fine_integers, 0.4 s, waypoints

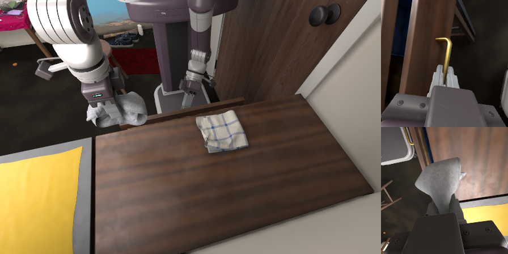R 515 -292 269, -1 0 -100, 100 0 -1, 21. L 401 -83 42, 54 -42 -73, -80 1 -60, 10. Base. Camera 828 -184 643, -49 15 -86, 26 97 2
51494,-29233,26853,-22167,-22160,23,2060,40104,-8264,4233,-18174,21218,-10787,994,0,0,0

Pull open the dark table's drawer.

51493,-29257,26836,-22162,-22166,20,1702,30653,-8157,4286,-21050,22294,-6994,0,-3,3,0
